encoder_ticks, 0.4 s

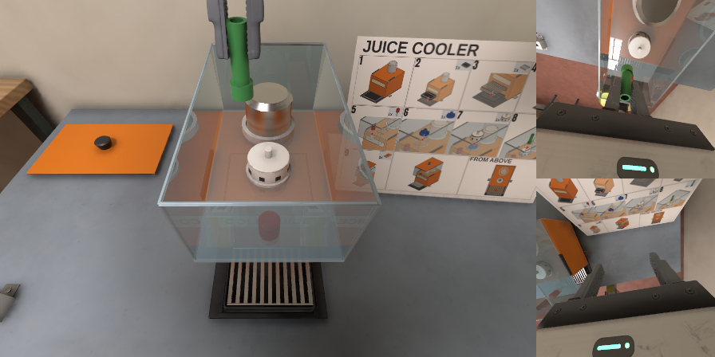R joints 137 70 -101 107 -70 110 40, 369 -341 347, 16 0 -99, -1 -100 0, 80. L joints 126 16 -97 83 -41 103 70, 354 27 349, -26 1 -96, 0 -100 0, 17. Torso joints 298. Base. Head 0 51. Camera 116 0 445, 63 0 -78, 0 -100 0
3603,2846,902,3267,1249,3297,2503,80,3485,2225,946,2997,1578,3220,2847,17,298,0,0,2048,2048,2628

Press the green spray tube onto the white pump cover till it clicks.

3603,2847,902,3267,1249,3297,2502,80,3415,2185,913,3026,1523,3123,2862,7,298,0,0,2048,2048,2628
